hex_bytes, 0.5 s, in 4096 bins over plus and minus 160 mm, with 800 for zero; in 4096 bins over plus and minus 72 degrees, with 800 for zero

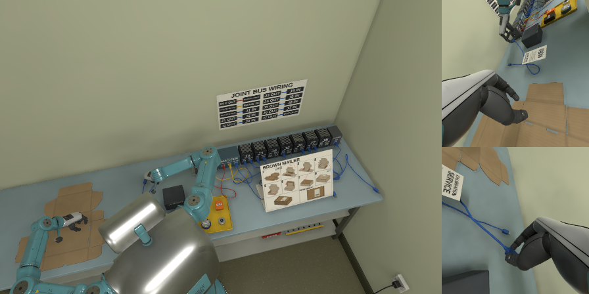R -454 1368 862, 11 98 19, -86 0 51, 3, tips 15 34 123, 16 60 125, 6 45 63. L -789 1332 584, -1 100 1, -55 0 -83, 14, tips 15 -26 125, 15 -67 126, 7 -43 74. Base. Camera 1492, -4 78 63, 100 5 0

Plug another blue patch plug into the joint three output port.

79A7D57EE80380080FFFF8008008008008008008008008007808938507FD7E181DDA9800800800800800800800800800800800800
